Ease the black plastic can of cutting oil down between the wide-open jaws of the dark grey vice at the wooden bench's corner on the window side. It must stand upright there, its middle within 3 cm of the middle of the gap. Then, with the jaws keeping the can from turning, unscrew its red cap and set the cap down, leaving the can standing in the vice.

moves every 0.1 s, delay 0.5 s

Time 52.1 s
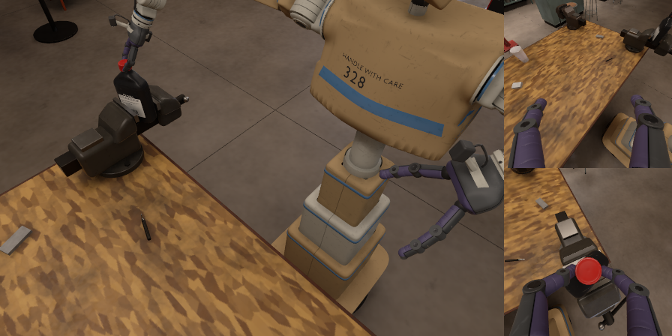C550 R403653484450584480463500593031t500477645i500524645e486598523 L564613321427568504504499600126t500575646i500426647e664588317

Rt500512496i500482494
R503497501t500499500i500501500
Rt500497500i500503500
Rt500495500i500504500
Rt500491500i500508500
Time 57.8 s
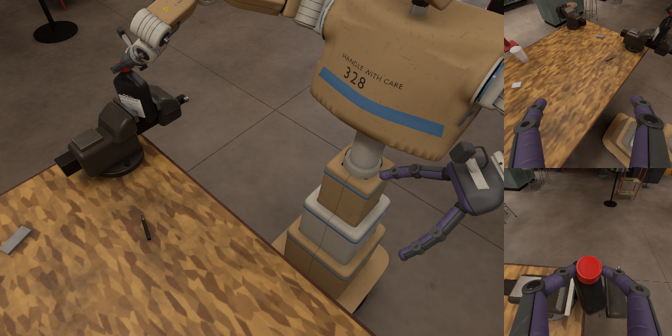C550 R403653483440560552565500576031t500477644i500525645e476587483 L564614321427568504504499600126t500575646i500426647e664588317

R502498502499481500500
R501498503500480500500
R501498503500481501500
R501498502499481501500
R501498502499480500500
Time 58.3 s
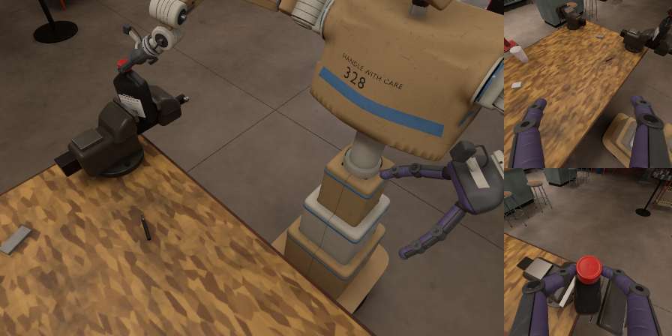C550 R404653484425560527534500594031t500477644i500525645e480592509 L564613321427568504504499600126t500575646i500426647e664588317

R501498502500480500500e519520521
R501498502500480501500
R501498502500481501500
R501498502500486500500e508500508
R501498502499491500500e504490505
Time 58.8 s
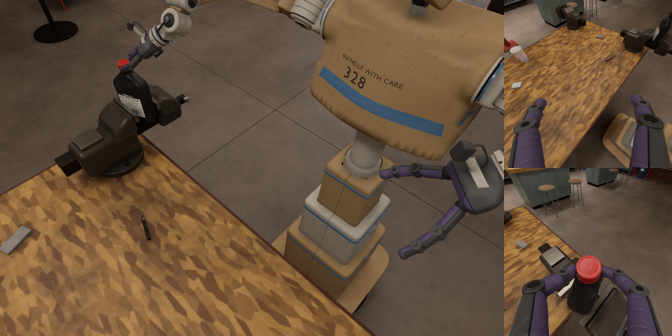C550 R404653484420560496495500600031t500477644i500525645e493611533 L564613321427568504504499600126t500575646i500426647e664588317

R501498501500493500500t500535481i500448466e502483505
R501498501500493500500t500530486i500454474e502479503 Le499499500
R501498500500492500500t500525490i500460481e501478502 Le498499500
R501498501500492500500t500519493i500468487e500477500 Le500500500
R501498501500492500500t500518494i500469488e500477498
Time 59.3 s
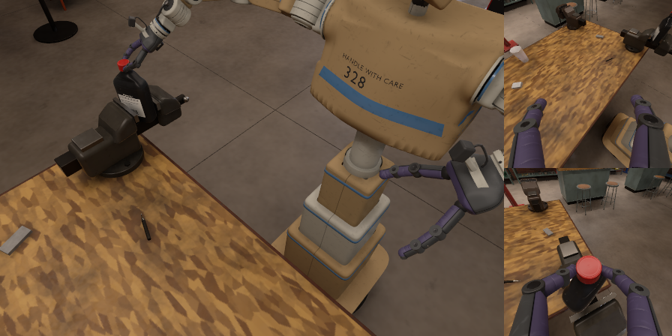C550 R404653485425560473466500594031t500477644i500525645e499614538 L564613321427568504504499600126t500575646i500426647e664588317

R501498500500491501500e498479496
R501499500500491501500e496481494
R501499501500489500500t500523491i500467486e496482493
R501498502500485500500e491481488
R500498502500482500500
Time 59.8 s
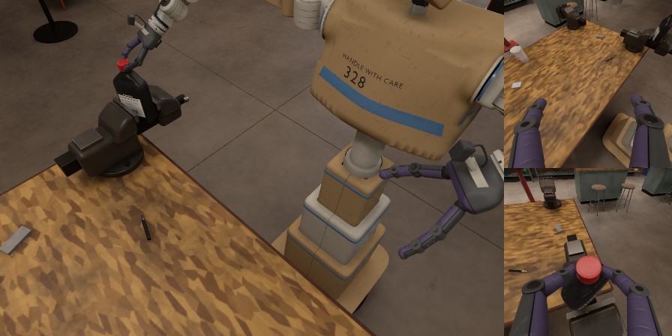C550 R403652485430560462452500588032t500476645i500525645e500603540 L564613321427568504504499600126t500575646i500426647e664588317

R500498502500481500500t500521492i500470488
R500498502500480500500t500525490i500464484
R500498501500480501500t500529487i500459479
R501498501500483501500t500533484i500454474
R501498501500485500500t500537480i500450468
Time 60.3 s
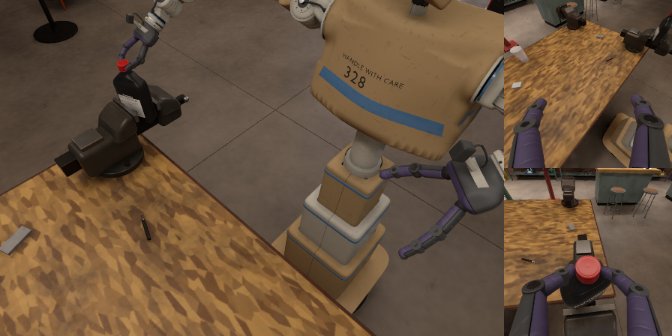C550 R403652485441560446432500574032t500475645i500524645e497591535 L564613321427568504504499600126t500575646i500426647e664588317

R502499501500489500500t500527489i500463482
Rt500506498i500490497
Rt500498500i500501500
Rt500496500i500503500
Rt500493500i500507500
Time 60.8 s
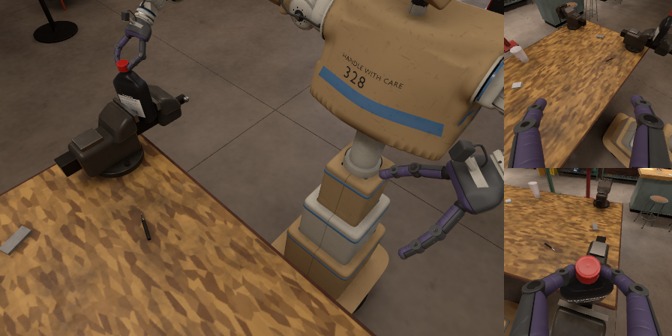C550 R403652485464560429411500546032t500475645i500523645e488596526 L564613321427568504504499600126t500575646i500426647e664588317

R503498500t500491500i500509500
Rt500493501i500508501
Rt500497501i500505501
R503498500i500502501
hold
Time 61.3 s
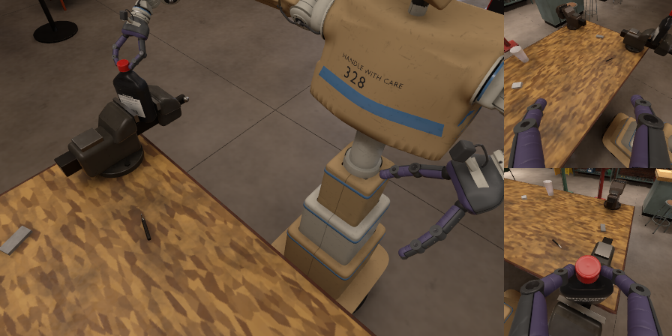C550 R403652485469560427408500539037t500473645i500526646e487598524 L564613321427568504504499600126t500575646i500426647e664588317

hold
hold
hold
hold
R504497500
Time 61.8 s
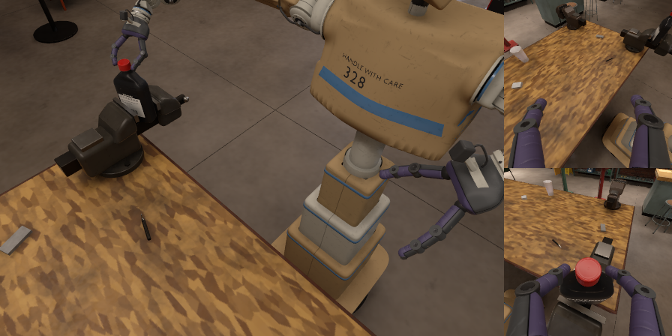C550 R403652485469560427408500539054t500465646i500535647e487598524 L564613321427568504504499600126t500575646i500426647e664588317

hold
hold
hold
R503498498500504500500
R504498498500510500500e505482503
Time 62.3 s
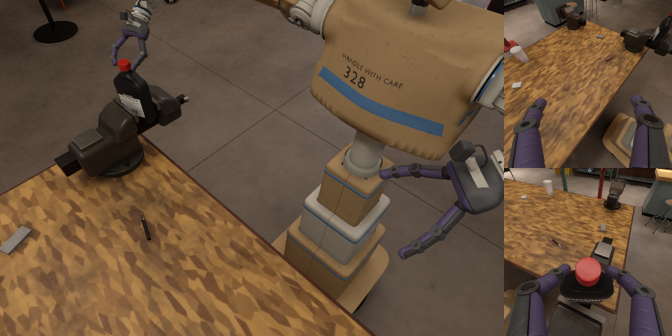C550 R403652485469560427408500539054t500465646i500535647e487598524 L564613321427568504504499600126t500575646i500426647e664588317

R505497499500515500500e506472500
R506497499499517500500e507469498
R505497499499519500500e508470497
R504498500500519500500
R503499500501519500500
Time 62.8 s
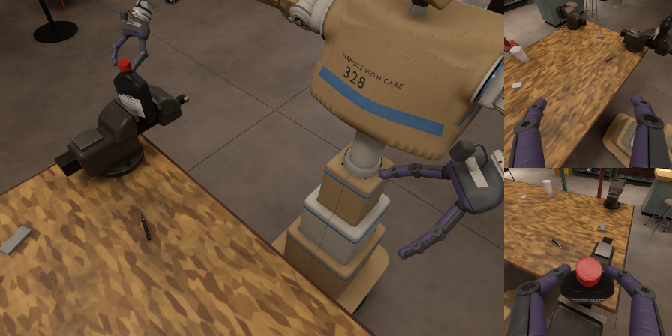C550 R403652485467560427409500541053t500465646i500535647e488597525 L564613321427568504504499600126t500575646i500426647e664588317

R503498499501518500500
R503498499500518500500
R503498499500518500500
R503498498500519500500
R503498498500519500500e500491492
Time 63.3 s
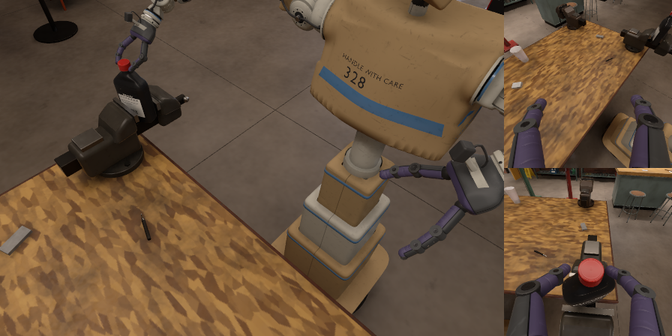C550 R404652485444560443429501571053t500465646i500535647e493578523 L564613321427568504504499600126t500575646i500426647e664588317

R503498498501519500500
R503498498501519500500
R502498497500519500500
R502498498500519500500
R502498498500519500500
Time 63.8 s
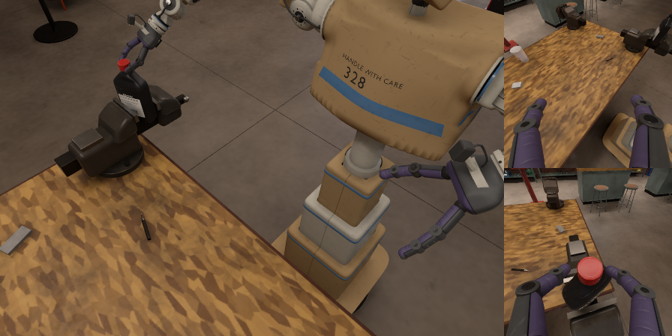C550 R404652484429560464455501589053t500465646i500535647e494571520 L564613321427568504504499600126t500575646i500426647e664588317

R502498498500519500500
R502498498501518500500
R501498498501519500500e487505468
R501499498500520500500e485511472
R501499499500519500500e485515474
